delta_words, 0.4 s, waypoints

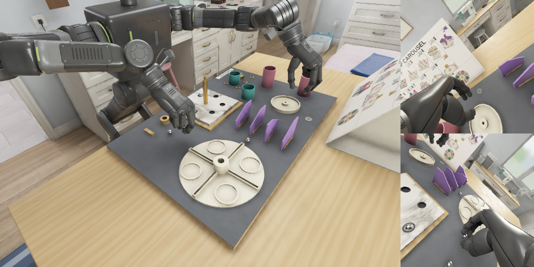R -69 396 487, 0 100 0, 86 0 -52, 8, tips 15 34 124, 24 57 126, 6 57 125, -10 40 58, -21 40 53. L 299 352 612, 1 100 1, -76 0 65, 26, tips 15 -26 124, 24 -67 125, 7 -67 125, -10 -40 66, -21 -39 59. Base. Camera 1341, -3 66 75, 100 5 0

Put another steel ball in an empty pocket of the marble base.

R right 73 up 19 away 92 cw 8 close 8t501511496i499494498m500495498r499501498l500501498 L right 0 tipaway 0t500501500r500498498l500499499 B501500500
